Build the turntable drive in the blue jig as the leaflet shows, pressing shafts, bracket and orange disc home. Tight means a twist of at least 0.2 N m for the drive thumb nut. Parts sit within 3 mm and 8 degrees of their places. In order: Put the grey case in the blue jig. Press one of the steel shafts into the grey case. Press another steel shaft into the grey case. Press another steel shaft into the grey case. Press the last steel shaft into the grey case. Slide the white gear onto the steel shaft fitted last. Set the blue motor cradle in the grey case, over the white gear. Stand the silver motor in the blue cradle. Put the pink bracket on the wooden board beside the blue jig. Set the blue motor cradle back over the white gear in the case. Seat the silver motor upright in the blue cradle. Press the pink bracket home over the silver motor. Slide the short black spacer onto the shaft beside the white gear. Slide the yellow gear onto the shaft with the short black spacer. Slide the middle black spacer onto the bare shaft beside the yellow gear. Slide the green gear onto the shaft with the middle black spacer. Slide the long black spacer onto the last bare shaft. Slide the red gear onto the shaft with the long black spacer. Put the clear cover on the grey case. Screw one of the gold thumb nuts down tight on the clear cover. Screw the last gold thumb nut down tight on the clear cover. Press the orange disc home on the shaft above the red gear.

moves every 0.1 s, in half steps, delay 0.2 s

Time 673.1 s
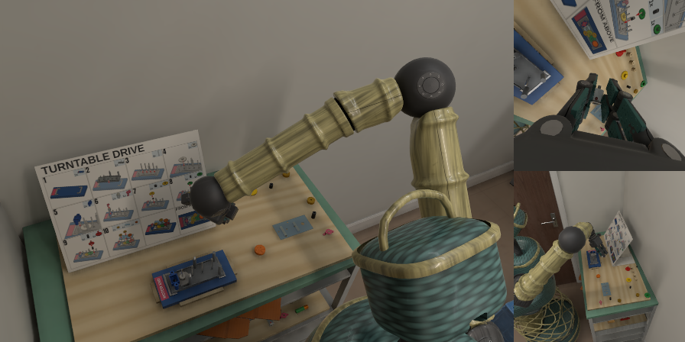C546 R498719425514585551537448577019e591612421

R472500471492486477500e448516491
R473500470492486477500e448516491
R473500470490486476500e448518491
R473500470490488476500e450520491
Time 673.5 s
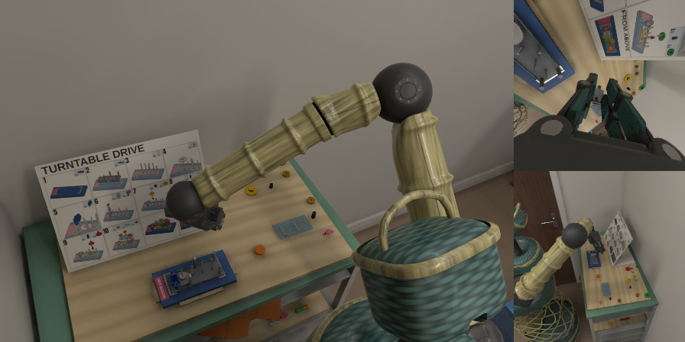C546 R491719418524585547518449584019e580615419

R470500471489486478500e450522491
R470500471489486478500e450522491
R473500470489486478500e451522490
R473500470489486478500e451522490
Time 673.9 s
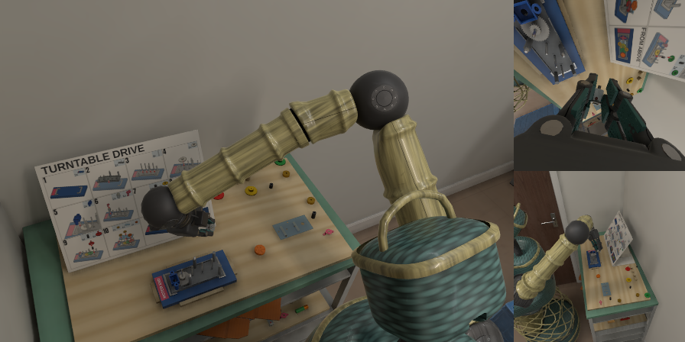C546 R485719411534584543501454589019e569620417

R473500470487486477500e451524490
R471500469486488479500e452526488
R471500469486488479500e454528489
R472500471486488479500e455528487
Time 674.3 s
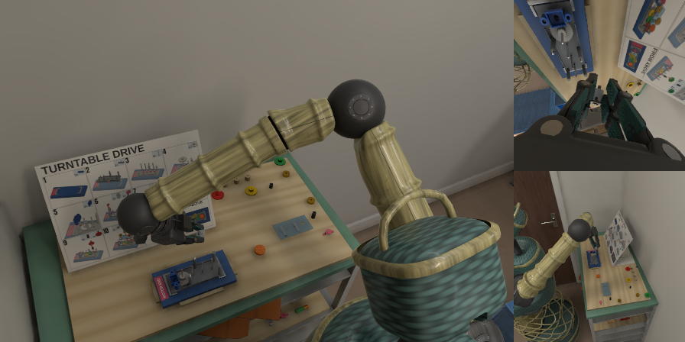C546 R479719405544581539485464592019e559625415

R472500471486486479500e453528486
R471502469486486479500e451532485
R471508466485486478500e448538483
R473514470485488478500e451540485
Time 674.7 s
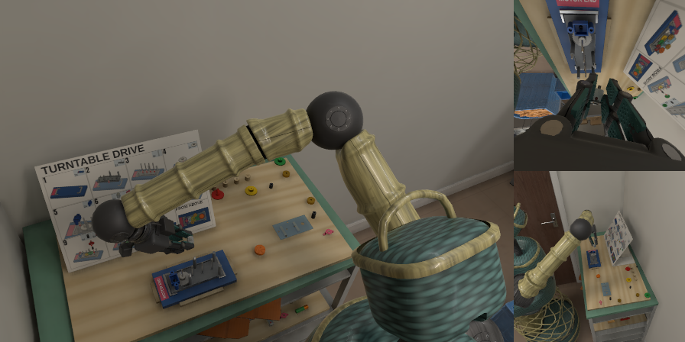C546 R473719398552578535471478593019e549631412

R484510483
R496504495497498496500
hold
hold
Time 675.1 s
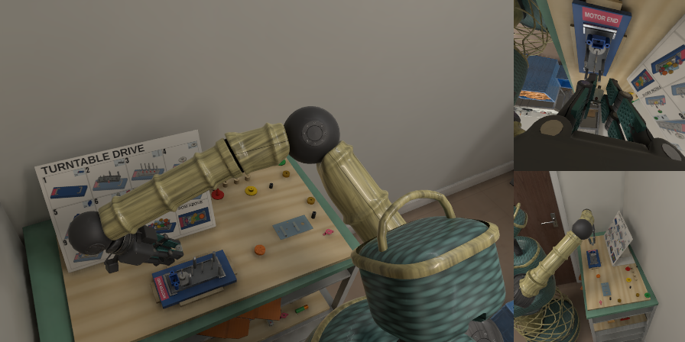C546 R469721394558574533464487593019e543636410

hold
R487506486493496492500e480532508
R484508483492494489500e476540507
R489506492495496493500
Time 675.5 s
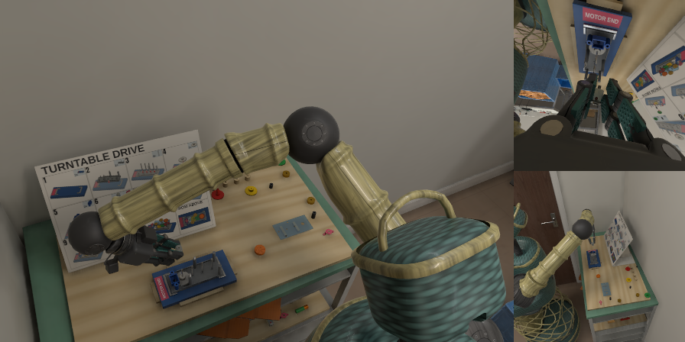C546 R469721394558574532464488592019e541639411

hold
hold
hold
R500502500
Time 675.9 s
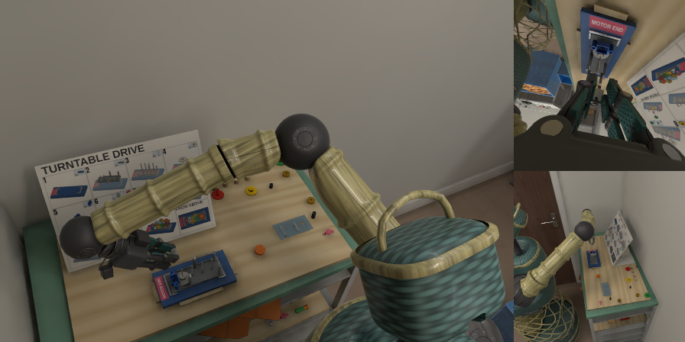C546 R467722392561573531461494592019e539642411

hold
R498510495499498497500e492518507
R489528487495496493500e476550515
R485548485494494490500e470570518
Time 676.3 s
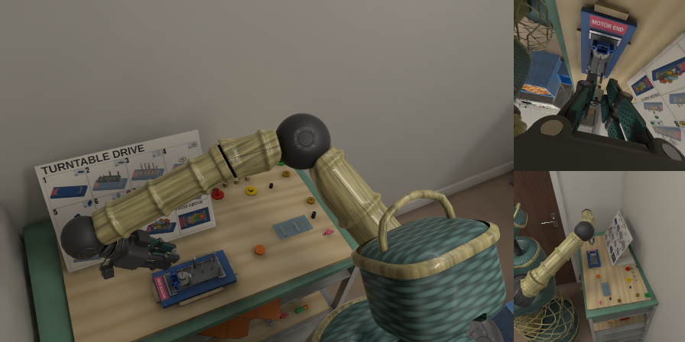C546 R467723392561573531461494592019e539643412

R491558491495496493500e474568518
R498558495e483556518
R501554498e486544513
R500540500e493530510
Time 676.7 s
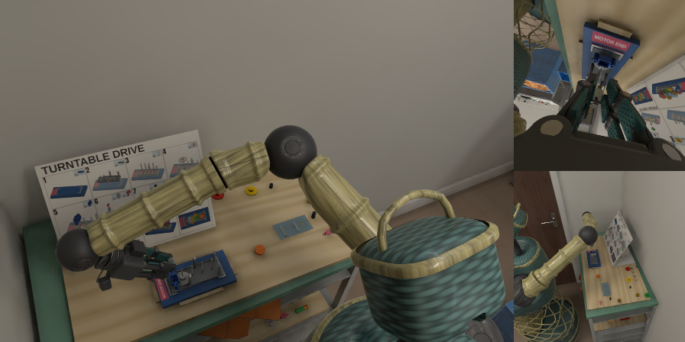C546 R465734390564571530458500591019e534657416

R500520500
hold
hold
hold
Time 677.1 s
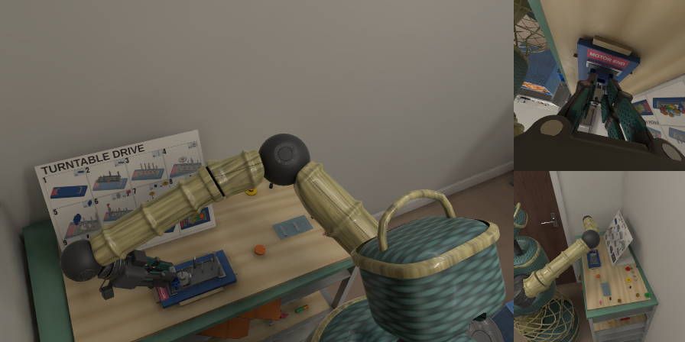C546 R465740390564571530458499591019e533661417

hold
R502500501501504498500
R501502503
R499504502
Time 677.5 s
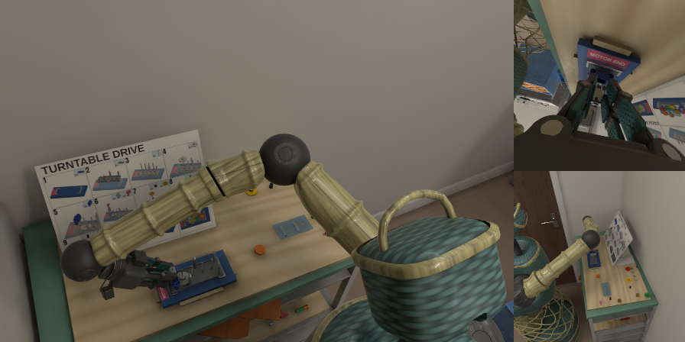C546 R465740390565570529459499591019e533661417

R500504500
R501506498
R500508500
R500510500
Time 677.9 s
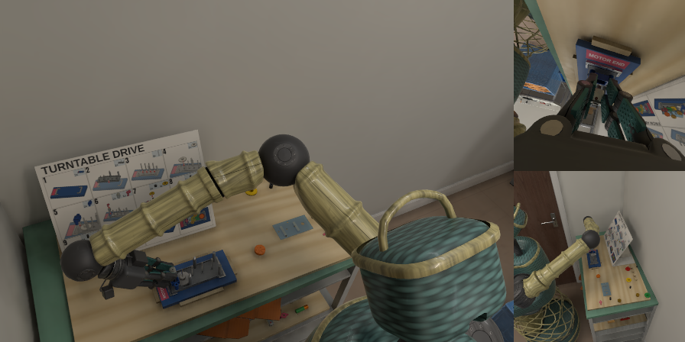C546 R465741390565570529460499591019e532661417

R500510500
R500510500
R500510500
R500510500
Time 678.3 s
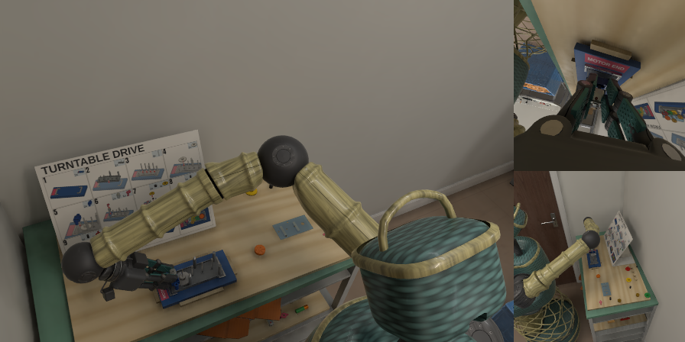C546 R465744390565570529460499591019e532662417

R500510500
R500508500
R500508500
R500510500
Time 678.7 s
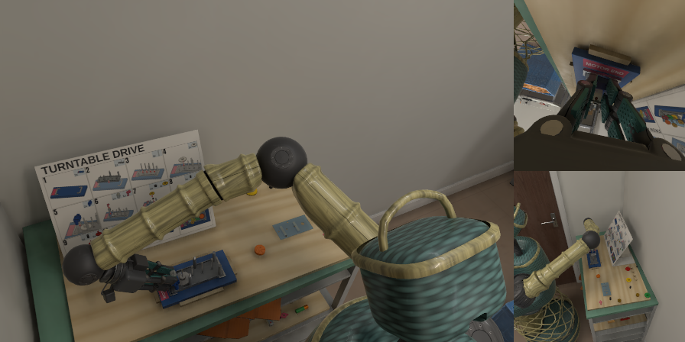C546 R465746390565570529460499591019e531663417

R501508498e498510504
R500500500
hold
hold
